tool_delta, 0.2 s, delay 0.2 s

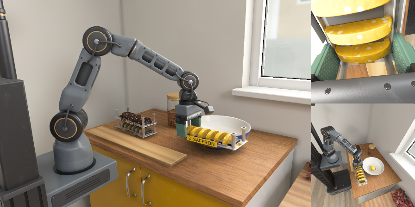R 116 330 884, 3 100 -3, -68 -1 -74, 83. Base. Camera 1362, -1 24 97, 100 3 0

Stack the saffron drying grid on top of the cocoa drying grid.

R411480479500501501490 B500500500
